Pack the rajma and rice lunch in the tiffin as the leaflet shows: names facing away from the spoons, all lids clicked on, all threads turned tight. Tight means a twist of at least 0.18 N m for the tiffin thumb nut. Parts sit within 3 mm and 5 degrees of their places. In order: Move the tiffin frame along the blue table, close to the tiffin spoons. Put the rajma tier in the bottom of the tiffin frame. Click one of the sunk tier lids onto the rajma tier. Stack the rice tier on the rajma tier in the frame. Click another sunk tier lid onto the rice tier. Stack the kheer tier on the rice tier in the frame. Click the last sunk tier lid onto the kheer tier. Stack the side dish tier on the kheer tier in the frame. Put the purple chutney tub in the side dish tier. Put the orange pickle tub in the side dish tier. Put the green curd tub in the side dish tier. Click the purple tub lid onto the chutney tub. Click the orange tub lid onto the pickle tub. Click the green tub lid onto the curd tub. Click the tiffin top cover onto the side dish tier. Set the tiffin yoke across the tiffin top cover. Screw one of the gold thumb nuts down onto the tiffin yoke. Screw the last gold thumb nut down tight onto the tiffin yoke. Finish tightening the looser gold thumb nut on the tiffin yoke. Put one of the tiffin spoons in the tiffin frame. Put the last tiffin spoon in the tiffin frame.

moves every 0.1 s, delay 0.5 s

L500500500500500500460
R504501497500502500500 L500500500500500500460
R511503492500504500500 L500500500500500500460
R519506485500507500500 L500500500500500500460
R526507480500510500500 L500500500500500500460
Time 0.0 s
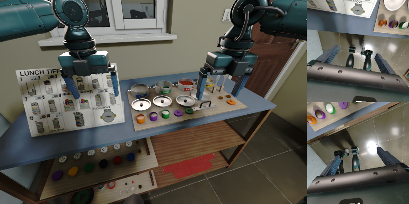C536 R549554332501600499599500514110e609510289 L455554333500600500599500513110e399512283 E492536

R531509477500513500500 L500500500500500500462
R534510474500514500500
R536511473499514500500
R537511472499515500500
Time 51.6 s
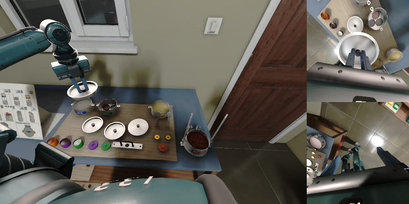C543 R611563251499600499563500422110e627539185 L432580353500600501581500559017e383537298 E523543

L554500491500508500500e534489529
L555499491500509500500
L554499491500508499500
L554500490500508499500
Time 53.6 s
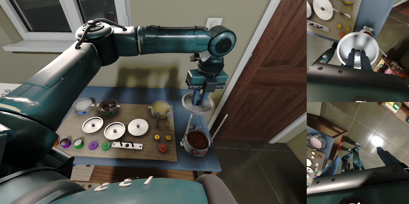C543 R611562251499600499563500422110e627539185 L546580333500600499600500502017e473527330 E523543

L499512500
L500504500
hold
hold
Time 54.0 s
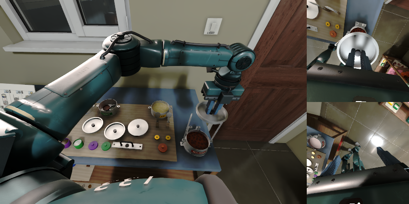C543 R611562251499600499563500422110e627539185 L556591331500600500600500497017e480532328 E523543

hold
L500500500
hold
hold
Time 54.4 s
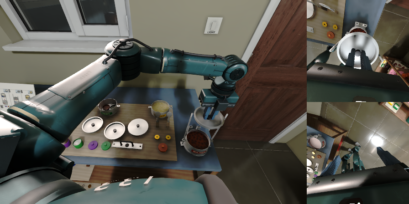C543 R611561251499600499563500422110e627539186 L555597331500600500600500497017e480535328 E523543

Le500493499
Le501484498
Le504477496
Le505474494
Le506474492
L501499500e507474490
Le506480491
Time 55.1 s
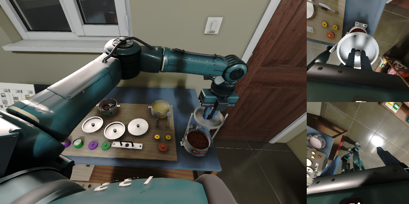C543 R611562251499600499563500422110e627539185 L555598331500600500600500497017e481532328 E523543

hold
hold
hold
L500510500
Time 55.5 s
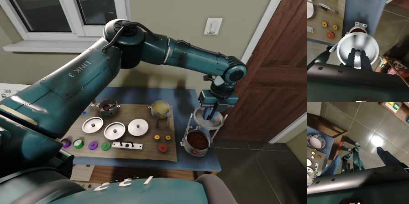C543 R611562251499600499563500422110e627540185 L555598331500600500600500497017e483522324 E523543

L500522500500500499500
L500536499e505518502
L500545500e507523501
L500551500e510529500
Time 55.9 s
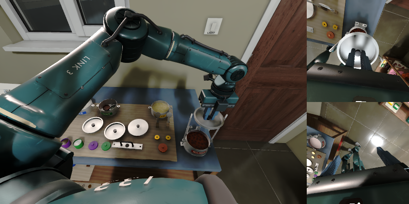C543 R611562251499600499563500422110e627539185 L556598331500600500600500497017e484520323 E523543

L500552500e509532499
L500548500
Re500500500 L500541500e504534498
L500530500
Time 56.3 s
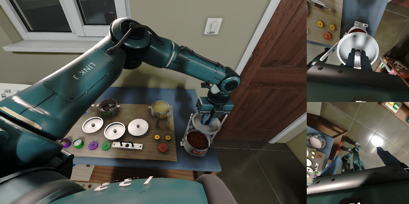C543 R611562251499600499563500422110e627539185 L556612331501600500600499497017e486527324 E523543

L499522500500500500500
L500514500
L500511500
L500510500
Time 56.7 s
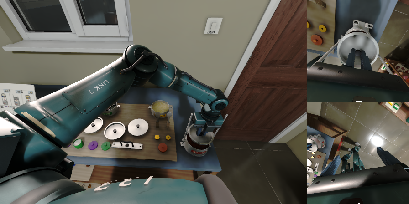C543 R611562251499600499563500422110e627539185 L556632331501600500600499497017e489541323 E523543

L500510500
L500510500
L500513500
L500513500
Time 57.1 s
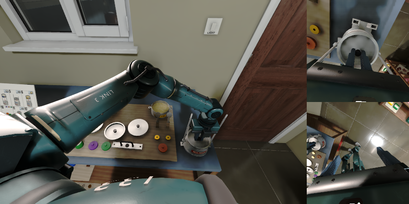C543 R611562251499600499563500422110e627539185 L556639331501600500600499497017e490547323 E523543

hold
hold
L499512500
L499513500
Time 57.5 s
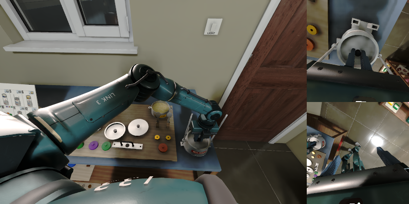C543 R612562252500600499563500422110e627540186 L556641332501600500600499497018e491549322 E523543

hold
hold
L500507500
L500502500500501500512
L500501500
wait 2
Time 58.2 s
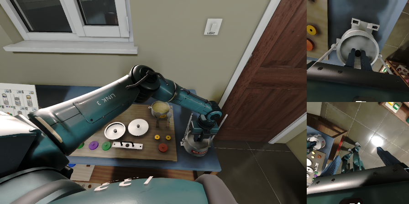C543 R612562252500600500563500422110e627540186 L556642332501600500600499497017e491550322 E523543

L498499500
L499490500
L500478500
L500463500
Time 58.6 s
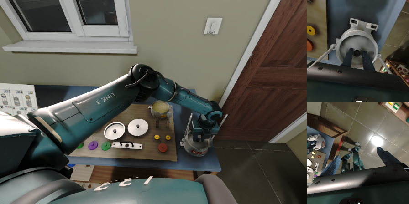C543 R611562251499600499563500422110e627539185 L556641331501600500600499496029e490549322 E523543

L500454500
L500448500
L500446500
L500444500e492467501
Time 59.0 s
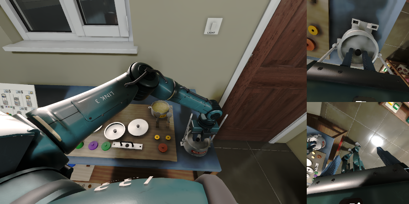C543 R611562251499600499563500422110e627539185 L556637331501600500600499496029e489546323 E523543

L500444500e494466498
L500445499e493469497
L497447500e492472497
L486454504499503500500
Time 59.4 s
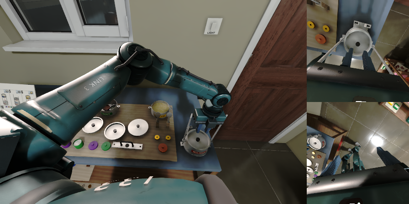C543 R611562251499600499563500422110e627539185 L556616331501600501600499496029e485533326 E523543

L473464508499507500500
L459480513500511500500
L450494515500513500500
L446501516500514501500e450497510
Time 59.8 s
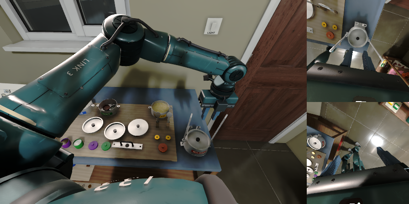C543 R611562251499600499563500422110e627539185 L555592331501600501600499496029e481520325 E523543

L446501517500514501500e450497506
L447500516500514501500e450500503
L447501515500514501500e450503500
L446501516500514500500e450504497
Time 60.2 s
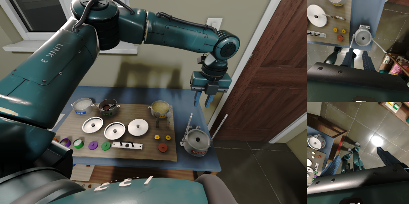C543 R611562251499600499563500422110e627540185 L542582335501600500599499484029e470514327 E523543

L447501516500514500500e451506494
L447501516500514501500e452507491
L447501515500514501500e455509489
L446500516500514501500e456509486
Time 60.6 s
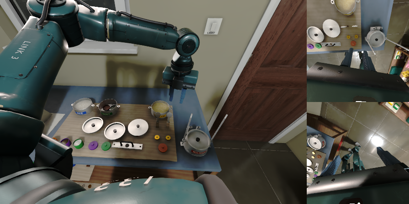C543 R611562251499600499563500422110e627540185 L517583342501600500592499462029e443514330 E523543

L446500516500514501500e459510484
L447500516500514501500e462513483
L447501515499514500500e464512481
L447501515500514500500
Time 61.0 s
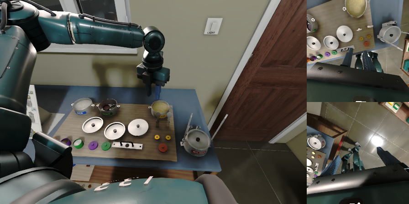C543 R611562251499600499563500422110e627540185 L494583349501600500583499444029e422517327 E523543

L446500516500514501500
L447500516500514501500
L447500515500514500500
L446501515500515500500
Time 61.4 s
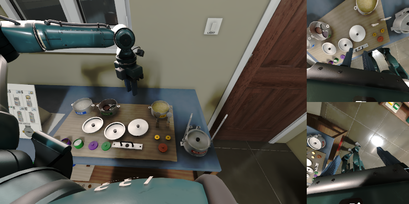C543 R611562251499600499563500422110e627540185 L471583356501600500569499428029e405522319 E523543

L446501515500515501500
L447501516501514501500
L448500516501514500500e490504488
L447500516500514500500
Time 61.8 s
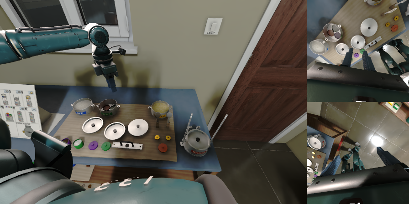C543 R611562251499600499563500422110e627540185 L449583362501600500553499415029e393528310 E523543

L447499516500514501500
L446501515500515501500
L447501515501515501500
L447504515501514500500
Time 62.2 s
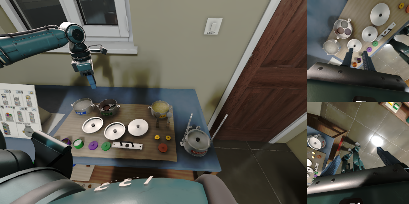C543 R611562251499600499563500422110e627540185 L426583369501600500534499406029e387532304 E523543

L450509515501513500500
L458522513500512501500
L469537510500509501500
L483548506501505501500e506506509
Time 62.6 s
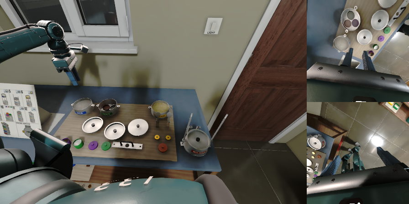C543 R611562251499600499563500422110e627539185 L403583376501600500513499401029e386533302 E523543

L494554503
L499555502
L501555501
L501551501
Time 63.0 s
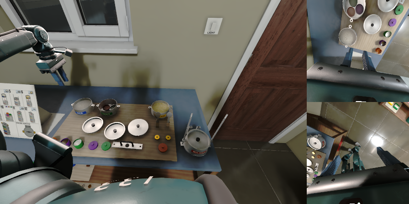C543 R611562251499600499563500422110e627539185 L385592381501600499497499400029e389534306 E523543

L501546500
L500535500
L500524500
L500512500
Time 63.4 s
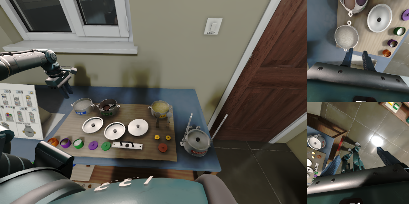C543 R611562251499600499563500422110e627540185 L383616382501600500495500400029e392540310 E523543

hold
hold
hold
hold
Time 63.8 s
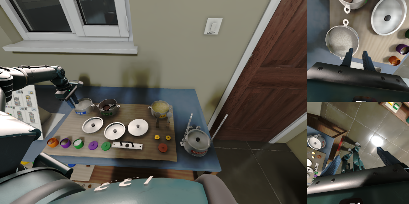C543 R611562251499600499563500422110e627540185 L384631382501600500495500400029e396546314 E523543

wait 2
L500507500500501501500
L500513499
L500517499
L499516500
L500514500
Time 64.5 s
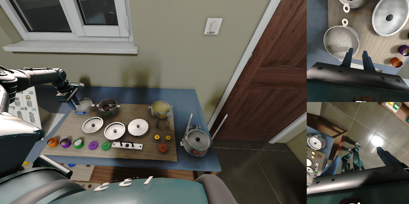C543 R611562251499600499563500422110e627540185 L384632382501600500495500400029e396547314 E523543

L500512500
L500507500
hold
L500500500
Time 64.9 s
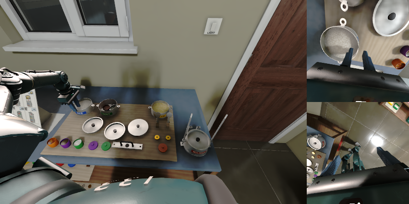C543 R611562251499600499563500422110e627540185 L383638381500600500495500400029e398550315 E523543

L500500500500500500471
hold
L500500500
hold
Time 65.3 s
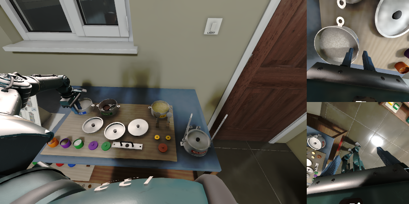C543 R611562251499600499563500422110e627540185 L384642381500600500495500400029e400552316 E523543

hold
hold
hold
hold
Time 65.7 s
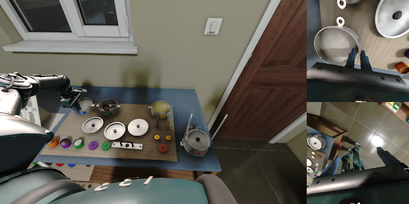C543 R611562251499600499563500422110e627540185 L384642381500600500495500400007e400552316 E523543

L500489500e496489499
L500477500
L500463501
L500453500
L500446501
L500444501
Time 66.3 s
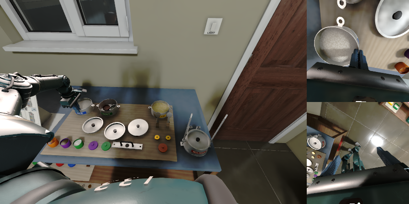C543 R611562251499600499563500422110e627540185 L384642381500600500495500400004e400551316 E523543

L501444501
L501444500
L501444500
L501444500
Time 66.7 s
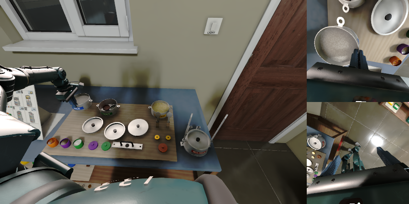C543 R611562251499600499563500422110e627539185 L383625381500600500495500400004e393542311 E523543

L503445500
L508447498
L522457493
L537470487
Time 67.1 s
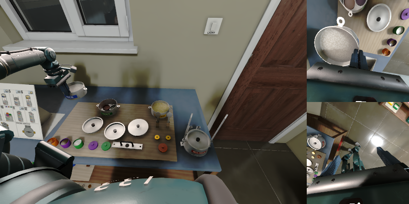C543 R611562251499600499563500422110e627539185 L383602381500600500495500400004e389536306 E523543

L547484483
L551494482500500499500e494500491
L553499481e496500494
L553500482e499499498
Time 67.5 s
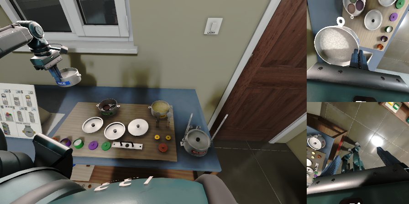C543 R611562251499600499563500422110e627539185 L386579380499600500495500400004e388532305 E523543

L553500481e501498501
L554499481
L553499481
L553500481
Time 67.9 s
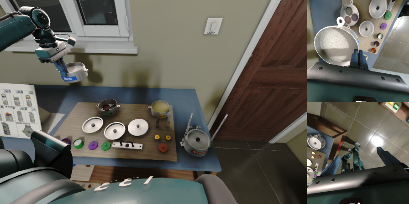C543 R611562251499600499563500422110e627539185 L405574373499600500495500400004e386532301 E523543

L553499481
L554499481
L553499481e517487516
L553499481e520484517
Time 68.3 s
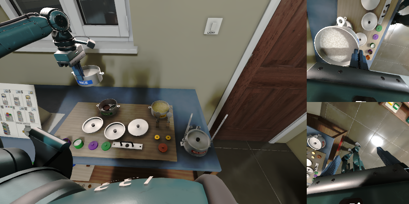C543 R611562251499600499563500422110e627539185 L427574365499600500495500400004e387531303 E523543

L552498481e522486518
L552499480501499500500e527487520
L552499480e530486520
L552499481e534486520
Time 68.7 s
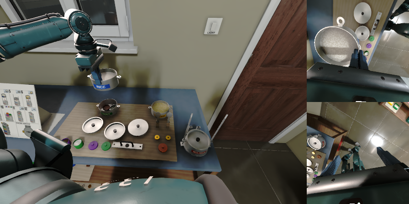C543 R611562251499600499563500422110e627539185 L449574357499600499495499400004e393527309 E523543

L552498481e536486518
L552499481e540487517
L552498481e542487515
L551499481e544489513
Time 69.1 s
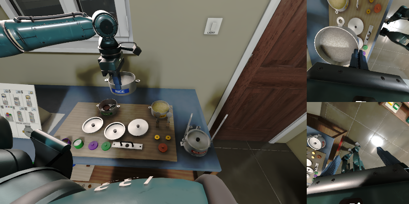C543 R611562251499600499563500422110e627539185 L471574348499600500496499400004e405521318 E523543

L551499481e546491511
L552499481e548492508
L552498481e549493505
L552498481e549495502
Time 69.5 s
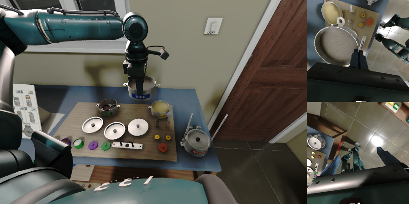C543 R611562251499600499563500422110e627539185 L493574340499600499496499400004e422515326 E523543

L551498481501499499500e550496498
L551499481e550498495
L551499481e550499492
L550500481e549500489
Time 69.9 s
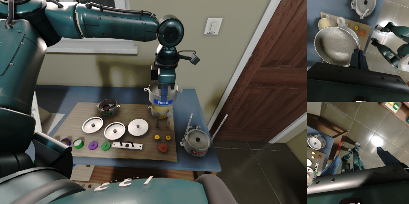C543 R611562251499600499563500422110e627539185 L515575332499600499496499400004e443512329 E523543

L545504483e545504488
L538509486e537507488
L523514492e523508493
L509516497e510507498
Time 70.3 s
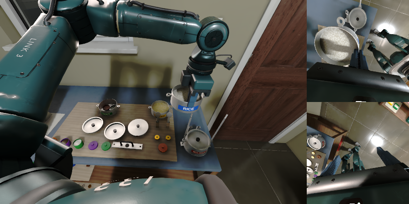C543 R611562251499600499563500422110e627539185 L536574324499600499497499400004e464512328 E523543

L500511501
hold
hold
L500498500
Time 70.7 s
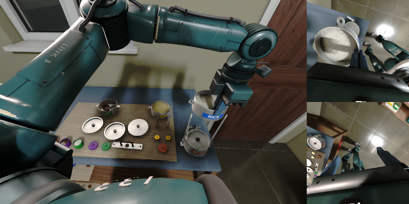C543 R611562251499600499563500422110e627539185 L554577317500600499496499400004e480515324 E523543

hold
hold
hold
L500505501
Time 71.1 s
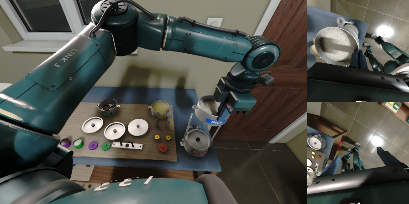C543 R611562251499600499563500422110e627539185 L555582317500600499497499400004e481516324 E523543

L500511501502500500500
L500515501
L500514500
L500512500
L499509500
L499507500
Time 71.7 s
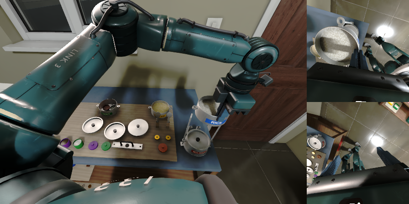C543 R611562251499600499563500422110e627539185 L555584317500600500497500400004e481517324 E523543

L500505500
hold
L500500500
hold
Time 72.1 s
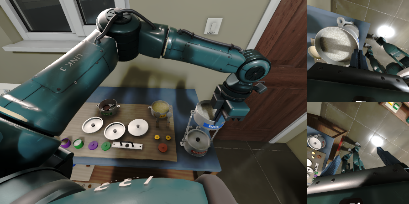C543 R611562251499600499563500422110e627539185 L555590317500600500497500400004e481520325 E523543

hold
L500509500
L500520500e504507500
L500532500e507513500
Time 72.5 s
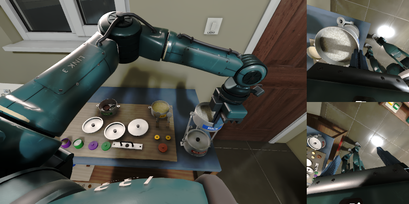C543 R611562251499600499563500422110e627539185 L555592317500600500496500400004e482521325 E523543

L500538500e507519501
L500544500e507525501
L500544500e509523499
L500541500e508521498
L500535500e506519498
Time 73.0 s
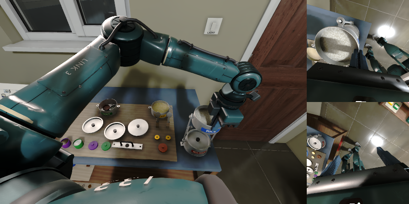C543 R611562251499600499563500422110e627539185 L555600317500600500496500400004e483525325 E523543

Re500500500 L499526500e504516498
L499516501e503510499
L500510501e504506498
L500507500
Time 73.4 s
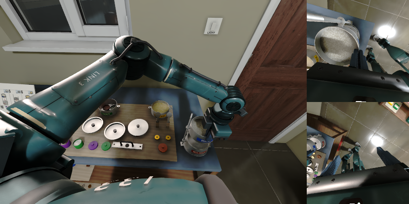C543 R611562251499600499563500422110e627539185 L555618317500600500496500400004e486535325 E523543

L500503500
hold
L500500500
hold
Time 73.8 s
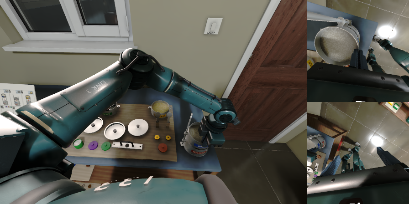C543 R611562251499600499563500422110e627539185 L555627317500600500497500400004e487541325 E523543

L500501500500499500515
hold
L500501500500500500500
hold
L500498500
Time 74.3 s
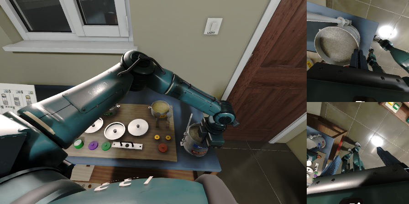C543 R611562251499600499563500422110e627539185 L555628317500600501496501400004e488541325 E523543

L500489500
L500479498
L500468491
L499462482500500500517e496472500
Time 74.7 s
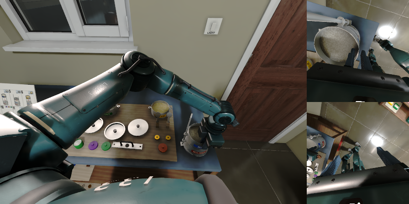C543 R611562251499600499563500422110e627539185 L555629317500600500497500400019e488541325 E523543

L495458475500498500500
L488461473500495500500
L474472486499489500500
L461485502499484500500
